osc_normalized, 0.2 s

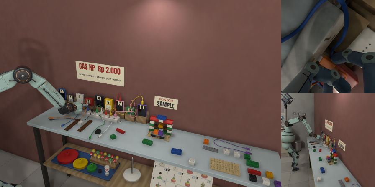R 538 -494 47, 90 -14 -40, 41 2 91, 23, tips 0 26 95, 15 7 131, -13 7 132. Base. Camera -866 -1158 829, 91 13 -39, 15 -99 4

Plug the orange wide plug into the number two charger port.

[-0.010, 0.003, 0.002, 0.044, 0.003, -0.001, 0.89, 0.000, 0.000, 0.000, 0.000, 0.000, 0.000, 0.000, 0.000, 0.000, 0.000, 0.000, 0.000]
